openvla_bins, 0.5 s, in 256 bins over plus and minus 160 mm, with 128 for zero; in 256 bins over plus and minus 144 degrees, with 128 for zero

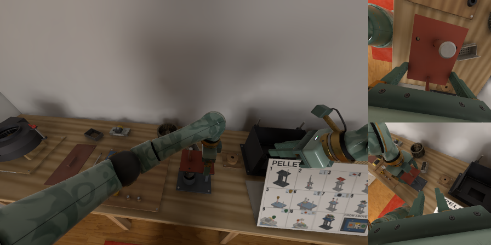R 283 82 428, -40 22 89, 79 -42 46, 27. L 92 158 586, 0 74 67, 11 -67 73, 103. Base. Camera 698, 0 -74 -67

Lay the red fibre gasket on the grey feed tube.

128 128 128 128 128 128 63 127 128 129 128 128 128 255 128 128 128
